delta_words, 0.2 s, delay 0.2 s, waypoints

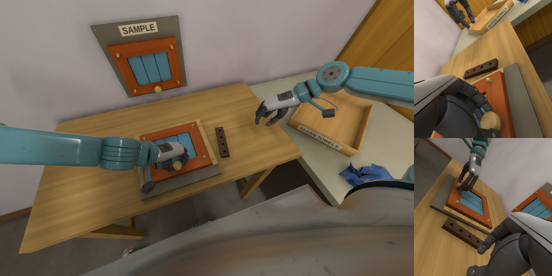R 208 416 360, -14 99 1, -99 -14 9, 13, tips 15 27 125, 15 67 126, 6 43 74. L -104 479 221, 0 100 0, -71 0 -70, 25, tips 16 -25 125, 24 -66 125, 6 -65 125. Base. Camera 1403, 0 82 57, 100 0 0

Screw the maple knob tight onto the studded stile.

R right 0 open 1t500500500i499501500m500500499 L left 1 down 2 ccw 12 open 13t500508500i500491500m500491500 B500500500
